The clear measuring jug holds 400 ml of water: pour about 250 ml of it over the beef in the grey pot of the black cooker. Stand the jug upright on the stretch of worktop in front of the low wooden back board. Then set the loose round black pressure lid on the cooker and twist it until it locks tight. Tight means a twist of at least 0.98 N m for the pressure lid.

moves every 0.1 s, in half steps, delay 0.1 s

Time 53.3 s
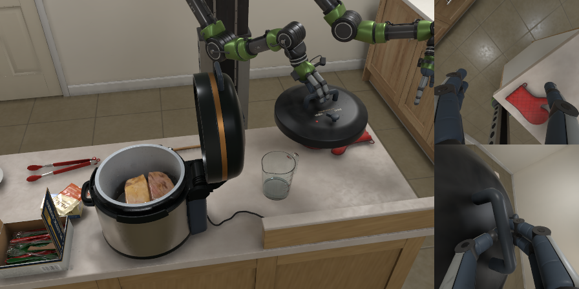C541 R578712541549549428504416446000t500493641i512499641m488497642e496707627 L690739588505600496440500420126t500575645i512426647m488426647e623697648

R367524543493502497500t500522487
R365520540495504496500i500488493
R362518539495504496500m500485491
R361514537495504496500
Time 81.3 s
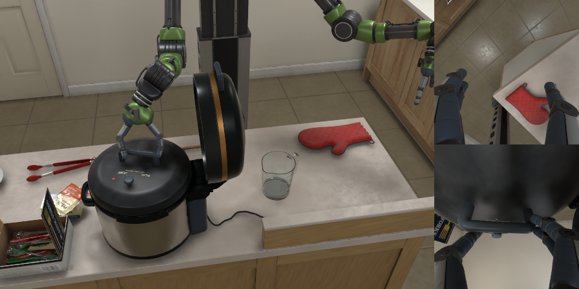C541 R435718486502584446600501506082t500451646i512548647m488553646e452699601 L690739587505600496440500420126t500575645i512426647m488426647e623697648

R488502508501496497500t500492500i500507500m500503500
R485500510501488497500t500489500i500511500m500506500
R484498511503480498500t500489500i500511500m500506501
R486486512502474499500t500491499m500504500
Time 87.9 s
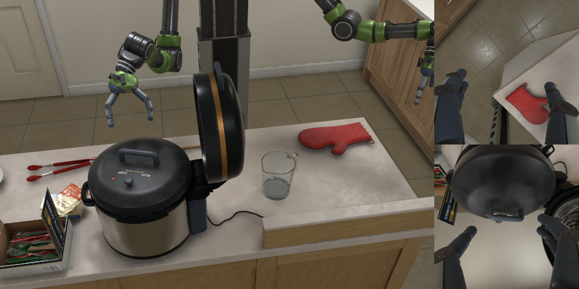C541 R426705511519569431597499526103t500439645i512560647m488560646e445716624 L690739588505600496440500420126t500575645i512426647m488426647e623697648

hold
hold
hold
hold
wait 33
done
